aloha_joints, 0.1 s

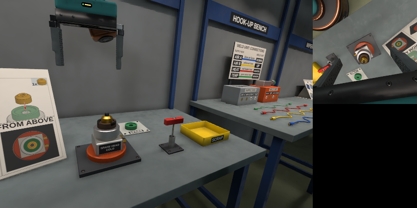R joints -56 -4 89 0 95 55, 369 460 302, 0 0 -100, -1 100 0, 110. Camera -12 402 306, 94 -25 -24, -24 -97 7
[-0.981, -0.061, 1.548, 0.000, 1.656, 0.968, 1.00]

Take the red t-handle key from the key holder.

[-0.896, -0.108, 1.628, 0.000, 1.623, 0.834, 1.00]
